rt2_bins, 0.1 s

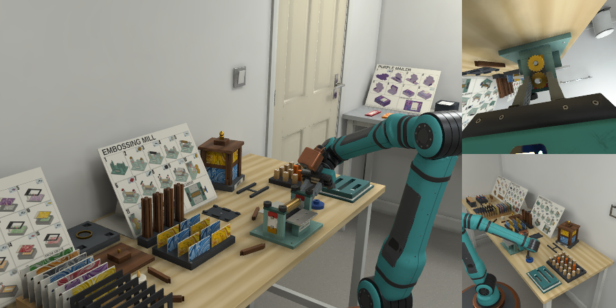R 359 -74 84, 18 86 -48, -98 21 0, 31. Base. Camera -57 1508 756, 38 -87 -31, -91 -41 2

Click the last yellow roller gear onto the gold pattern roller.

0 128 128 128 128 128 128 254 128 128 128
